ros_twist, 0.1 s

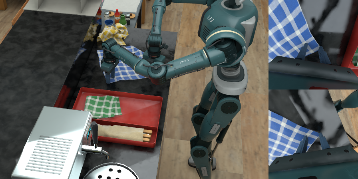R 373 74 14, 0 0 -100, -92 39 0, 38. L 586 152 14, 1 0 -100, 29 96 0, 38. Base. Camera 244 1690 1359, 10 -73 -67, -99 -15 1

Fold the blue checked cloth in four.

right_twist: {linear: {x: 0.007, y: 0.002, z: -0.001}, angular: {x: 0.00, y: 0.00, z: 0.00}}
right_gripper: {position: 0.034}
left_twist: {linear: {x: 0.002, y: -0.006, z: -0.004}, angular: {x: 0.00, y: 0.00, z: 0.00}}
left_gripper: {position: 0.033}
cmd_vel: {linear: {x: 0.000, y: 0.000}, angular: {z: 0.00}}
